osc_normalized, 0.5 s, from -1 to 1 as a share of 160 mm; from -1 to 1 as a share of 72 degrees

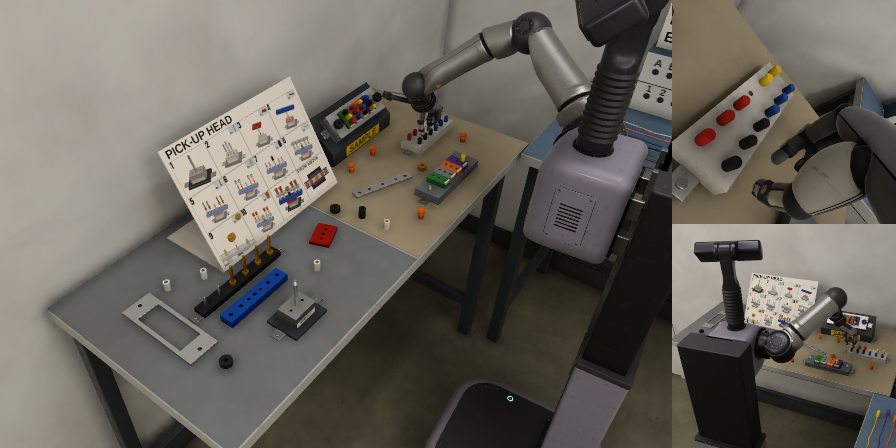R 513 -345 928, -1 0 -100, -9 -100 0, 9, tips 13 24 104, 13 55 106, 6 37 62, -8 34 56. Base. Camera -48 1016 1833, 40 -64 -65, -85 -53 0

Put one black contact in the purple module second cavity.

[0.027, -0.002, -0.209, 0.000, 0.000, 0.000, 0.77, 0.000, 0.000, 0.000, 0.000, 0.000, 0.000, 0.000, 0.000, 0.000, 0.000, 0.000, 0.000, 0.000, 0.000, 0.000]
